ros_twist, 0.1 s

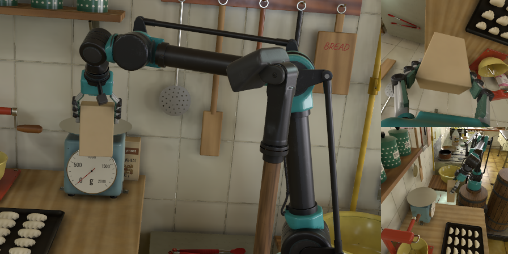R 459 540 1173, 47 3 -88, -7 100 0, 94. Camera -1050 367 1603, 96 -6 -28, -4 -100 7

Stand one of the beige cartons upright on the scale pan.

twist: {linear: {x: 0.133, y: 0.032, z: 0.130}, angular: {x: -0.02, y: 0.02, z: -0.20}}
gripper: {position: 0.085}
